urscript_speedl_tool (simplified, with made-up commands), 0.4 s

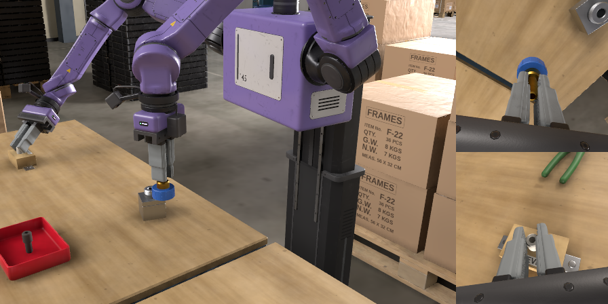R -561 469 1259, -35 58 -74, -90 0 43, 15. L -119 366 846, 0 100 0, 45 0 89, 12. Base. Camera 520, 0 36 93, 100 0 0

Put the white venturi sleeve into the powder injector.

right: speedl(in_tool([0.043, 0.001, -0.030, 0.00, 0.00, 0.00]), a=5)
right: rq_move(255)
left: speedl(in_tool([0.000, 0.000, 0.000, 0.00, 0.00, 0.00]), a=5)
left: rq_move(255)
set_base([0.000, 0.000, 0.000])
